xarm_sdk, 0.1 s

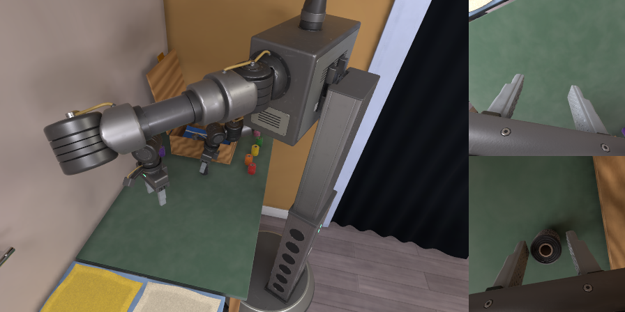R 397 49 44, 24 10 -97, 38 -92 0, 52. L 291 416 243, 0 0 -100, 98 -19 0, 60. Base. Camera -243 804 969, 40 -64 -65, -82 -57 6
right.set_servo_cartesian([397.0, 48.9, 44.5, 180.0, -14.9, 22.6])
right.set_gripper_position(399)
left.set_servo_cartesian([291.0, 415.9, 243.1, -179.9, 0.2, 79.1])
left.set_gripper_position(465)
base.move(0.0, 0.0, 0.0)

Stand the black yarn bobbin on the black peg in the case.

right.set_servo_cartesian([397.1, 48.9, 44.6, 180.0, -15.0, 22.6])
right.set_gripper_position(221)
left.set_servo_cartesian([291.1, 415.8, 243.1, -179.9, 0.2, 79.1])
